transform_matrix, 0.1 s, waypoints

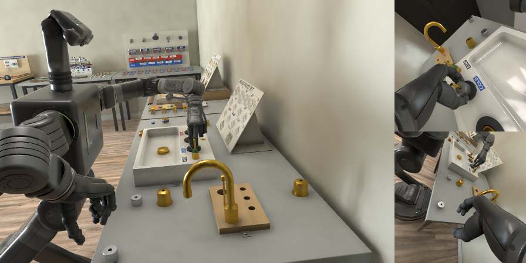R 177 -423 178, 1 1 -100, 39 92 1, 42, tips 15 18 124, 24 76 125, 6 76 125, -10 40 66, -22 39 60. L 423 155 109, 0 1 -100, 6 100 1, 34, tips 16 -22 124, 24 -71 125, 6 -71 125, -10 -40 61, -22 -40 55. Base. Camera 361 -895 519, 7 94 -33, 99 -10 -6
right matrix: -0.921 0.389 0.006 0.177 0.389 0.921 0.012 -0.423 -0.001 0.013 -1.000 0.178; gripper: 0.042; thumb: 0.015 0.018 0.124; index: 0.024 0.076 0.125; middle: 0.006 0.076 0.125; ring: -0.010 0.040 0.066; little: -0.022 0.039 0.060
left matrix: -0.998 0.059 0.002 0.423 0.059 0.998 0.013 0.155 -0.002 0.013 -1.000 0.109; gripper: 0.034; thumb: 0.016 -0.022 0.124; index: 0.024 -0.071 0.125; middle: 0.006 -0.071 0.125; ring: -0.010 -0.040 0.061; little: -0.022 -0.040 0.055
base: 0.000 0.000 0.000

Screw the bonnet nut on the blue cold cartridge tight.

right matrix: -0.921 0.389 0.007 0.176 0.389 0.921 0.010 -0.423 -0.002 0.012 -1.000 0.178; gripper: 0.043; thumb: 0.015 0.019 0.124; index: 0.023 0.075 0.125; little: -0.021 0.039 0.060
left matrix: -0.978 -0.210 0.002 0.422 -0.210 0.978 -0.001 0.154 -0.002 -0.001 -1.000 0.111; gripper: 0.013; thumb: 0.018 -0.052 0.114; index: 0.022 -0.056 0.121; middle: 0.005 -0.056 0.120; ring: -0.010 -0.040 0.063; little: -0.021 -0.039 0.057
base: 0.000 0.000 -0.001
